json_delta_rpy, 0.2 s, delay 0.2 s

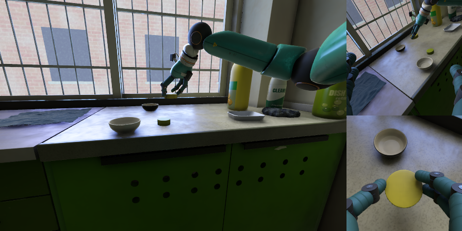R 661 -337 96, 68 4 -73, 16 -98 10, 44, tips 0 -34 146, 12 23 146, -12 32 147. L 442 134 241, 50 -85 -18, -82 -40 -41, 126, tips 0 75 145, 12 -74 147, -12 -74 147. Camera 169 -49 127, 83 -51 -23, -52 -85 0

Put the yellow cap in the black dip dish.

{"right": {"position": {"x": 38.9, "y": 15.3, "z": -9.2}, "rotation": {"roll": 0.4, "pitch": 0.1, "yaw": 0.4}, "grip": 0.22, "thumb": {"thumb_x": 0.0, "thumb_y": -2.7, "thumb_z": 0.0}, "index": {"index_x": 0.0, "index_y": 1.7, "index_z": -0.1}, "middle": {"middle_x": 0.0, "middle_y": 1.8, "middle_z": 1.0}}}
